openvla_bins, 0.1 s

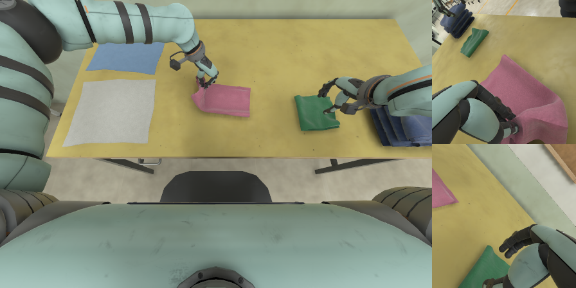R 325 -124 432, 0 30 95, 0 -95 30, 44, tips 13 11 104, 18 68 105, 4 68 105. L -39 -222 546, -22 29 93, -97 -18 -17, 0, tips 13 -28 104, 18 -40 105, 3 -39 106. Base. Head 0 63. Camera 1324, 0 -32 -95

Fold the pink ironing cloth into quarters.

128 128 128 128 128 128 141 128 128 128 128 128 128 128 128 128 129 128 128 129 127 128 0 128 128 128 128 128 128 128 128 128 128 128 128 128 128
